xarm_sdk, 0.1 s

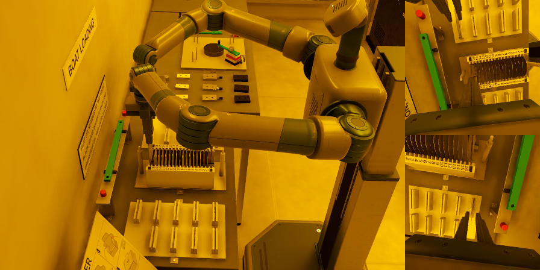R 695 -200 125, 0 0 -100, 100 0 0, 19. L 671 -2 166, -2 0 -100, -100 0 2, 0. Base. Camera 476 1219 1191, 1 -77 -63, -100 -2 2
right.set_servo_cartesian([694.7, -200.5, 124.8, -179.8, 0.1, 90.0])
right.set_gripper_position(126)
left.set_servo_cartesian([671.4, -2.1, 165.9, 178.6, 0.0, -90.2])
left.set_gripper_position(0)
base.move(0.0, 0.0, 0.0)

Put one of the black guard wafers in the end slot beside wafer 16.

right.set_servo_cartesian([694.5, -200.7, 117.7, -179.8, 0.1, 90.0])
left.set_servo_cartesian([670.8, -2.1, 154.4, 178.6, 0.1, -90.2])
base.move(0.1, 0.0, 0.0)
